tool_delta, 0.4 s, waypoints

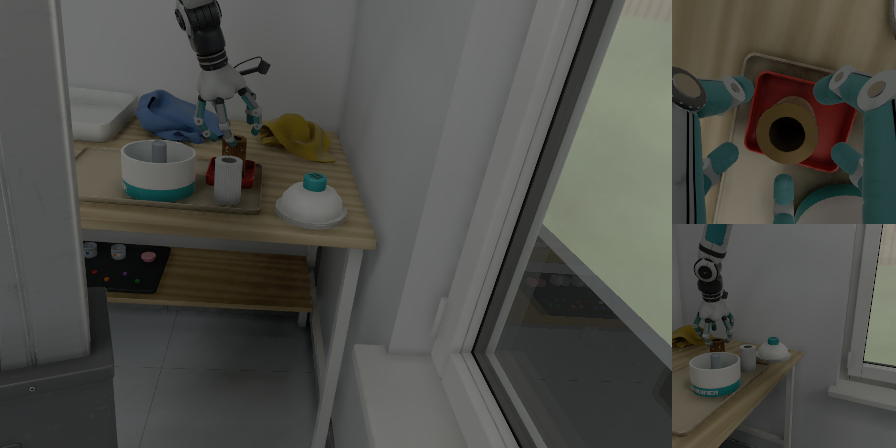R -180 334 1086, 29 93 22, -53 35 -78, 82, tips 0 -48 147, 45 -14 146, 28 39 147, -29 40 147, -44 -14 146. Base. Camera 454, 7 44 89, 99 -15 0

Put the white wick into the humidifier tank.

R526513461500501527519t500491500i510497500m506508500r495507500l490497500 B500500500
